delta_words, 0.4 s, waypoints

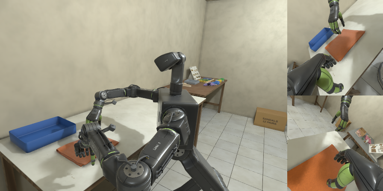R -276 523 1012, -1 100 0, -22 0 -98, 66, tips 15 7 124, 21 87 125, 4 88 125, -13 88 121, -28 89 109. L -233 522 724, 5 100 4, 62 0 -79, 65, tips 14 -7 124, 21 -87 125, 4 -87 125, -13 -88 122, -28 -89 109. Base. Camera 1438, 1 27 96, 100 -5 0

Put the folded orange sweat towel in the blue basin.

R left 48 down 1 away 17 cw 5 open 1t500499500i500500500m500500501r500500500l500501500 L left 2 down 3 away 60 tipaway 2 ccw 26 tipright 1 open 1t501501500i500499500m500499500r500500500l500500500 B500500500
